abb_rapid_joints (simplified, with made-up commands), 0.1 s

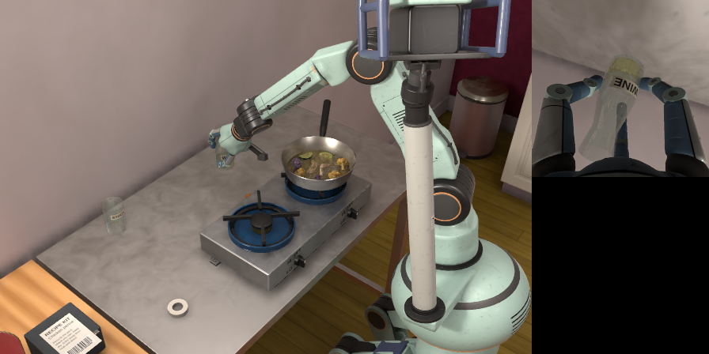R joints -19 18 105 -64 25 -1, 580 113 113, 61 -15 -78, 28 96 4, 54, tips 0 -36 147, 28 23 150, -27 18 149. Torso joints 163. Base. Camera -436 1124 1137, 51 -60 -62, -77 -64 -1
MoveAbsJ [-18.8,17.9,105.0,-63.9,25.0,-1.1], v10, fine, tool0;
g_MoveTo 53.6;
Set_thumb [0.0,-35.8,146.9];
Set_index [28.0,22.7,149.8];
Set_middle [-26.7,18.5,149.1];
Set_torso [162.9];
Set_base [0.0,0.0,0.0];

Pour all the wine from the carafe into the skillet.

MoveAbsJ [-18.8,11.3,106.9,-46.5,26.7,-14.5], v800, fine, tool0;
g_MoveTo 38.7;
Set_thumb [0.0,-14.0,139.2];
Set_index [19.9,8.9,147.2];
Set_middle [-17.0,9.1,146.2];
Set_base [0.0,0.1,0.0];
